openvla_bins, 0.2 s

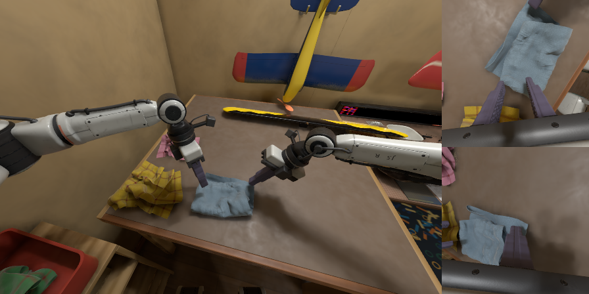R 118 126 542, -49 53 69, 84 49 22, 0. L -69 107 507, 19 77 61, 46 48 -75, 43. Base. Head 0 45. Camera 1300, 0 -71 -71

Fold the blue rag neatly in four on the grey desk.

126 129 130 128 129 127 1 125 126 130 120 111 111 86 128 128 128 128 128
